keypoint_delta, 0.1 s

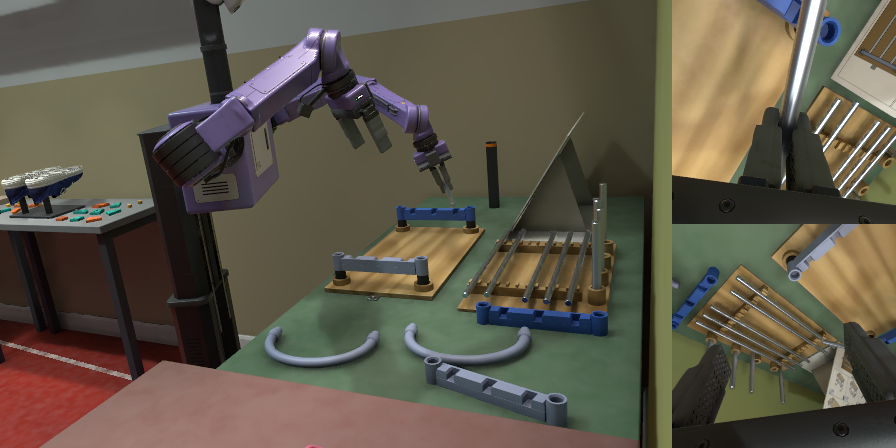R 49 174 1203, 34 92 20, -48 -1 88, 94. L 264 381 1607, 33 94 -3, 94 -33 -9, 11. Base. Camera 543, -3 27 96, 99 12 0

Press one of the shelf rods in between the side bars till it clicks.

R504500505500499499500500499 L503502505488503499510496497 B536502555
